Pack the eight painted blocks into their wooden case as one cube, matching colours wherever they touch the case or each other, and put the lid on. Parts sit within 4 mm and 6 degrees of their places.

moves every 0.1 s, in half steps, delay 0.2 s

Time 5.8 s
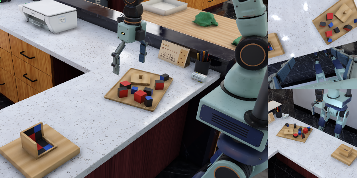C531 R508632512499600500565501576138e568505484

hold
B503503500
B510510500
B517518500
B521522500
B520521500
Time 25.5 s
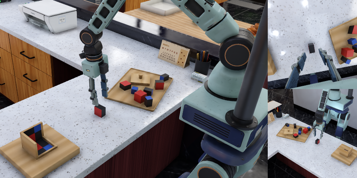C531 R479671516510599504552492585056e520533488

R504502504495508510500
hold
R498500498500500500500
hold
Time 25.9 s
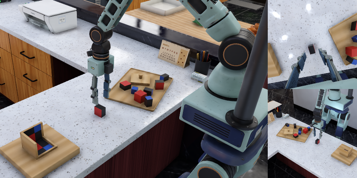C531 R480671517500600500560500580056e525529493

hold
R498518500500500500488
R496538500
R496546500
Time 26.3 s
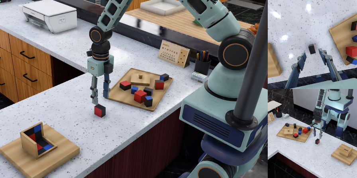C531 R480671517500600500560500580056e525529493

R498542500
R500534498
R500522500
R500510500
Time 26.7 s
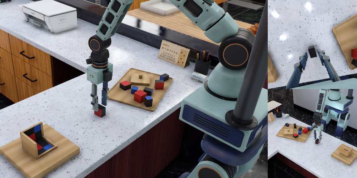C531 R479681517500600500560500580044e521536495

hold
hold
R500500500500498500474
hold
hold
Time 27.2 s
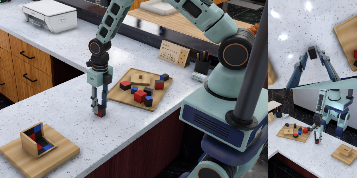C531 R479683517500600500560500580044e519538496

hold
hold
hold
R500496500
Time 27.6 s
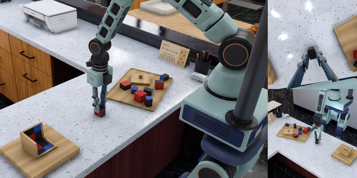C531 R479683517500600500559500581027e519538496

R500476500
R498454500
R495428493
R490416483500498500500
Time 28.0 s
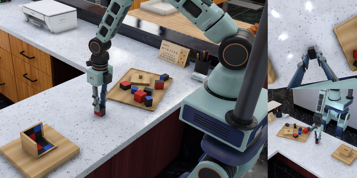C531 R479681517500600500559500581027e520536495

R475428462500488500500
R463454444500476498500
R459476442500468498500
R463484448500466500500
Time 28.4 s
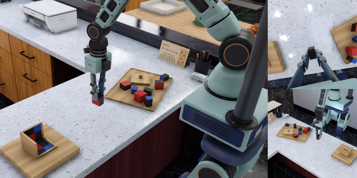C531 R476665513499600500556500583027e526526490

R466488453498464500500
R466488453498464500500
R466488453500464500500e492504479
R466488451500464500500e490504477
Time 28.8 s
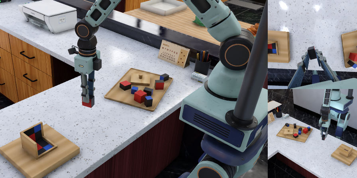C531 R468660501500600500533500594027e525526485

R468488453500466500500
R468490453498466502500
R466490451498464502500
R466492453500464500500
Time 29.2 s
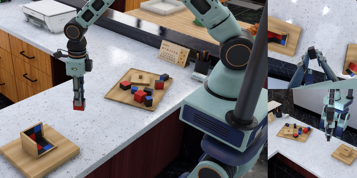C531 R461658490500600500507500600027e523527480

R466492451500464500500
R466492451500464500500
R466492451500464500500
R466496453500464500500
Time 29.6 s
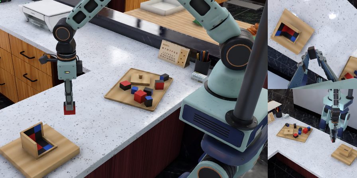C531 R454656479500600500479500598027e520529478

R466496453500466502500
R466496451500464502500
R466496451500464500500
R466500451500464500500
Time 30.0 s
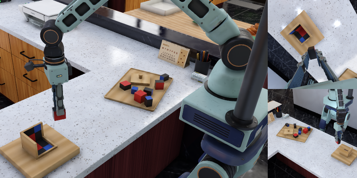C531 R446655469500600500454500589027e517533475

R461500446500466500500
R459500440500468500500
R465502449500480502500
R473502461500490502500
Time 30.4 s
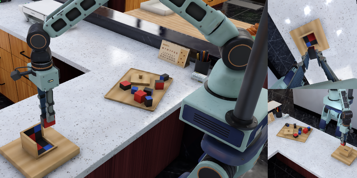C531 R439654457500600500431500573027e512539471

R486500479
hold
hold
R500498502498500500500
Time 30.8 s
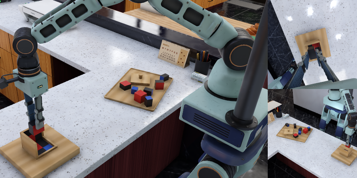C531 R433654449500600500424500565027e509545466

hold
hold
R506516497
R511534493500498500500
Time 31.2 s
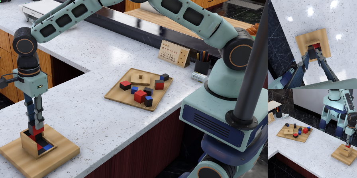C531 R433654449500600500424500565027e509545467

R507550493
R501558494
R500562496
R498556496
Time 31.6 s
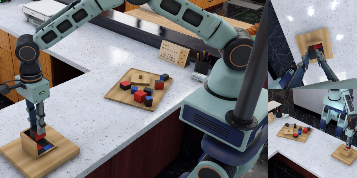C531 R434661447500600500423500564027e508547466

R498540496
R501528494
R503516494
R502508496
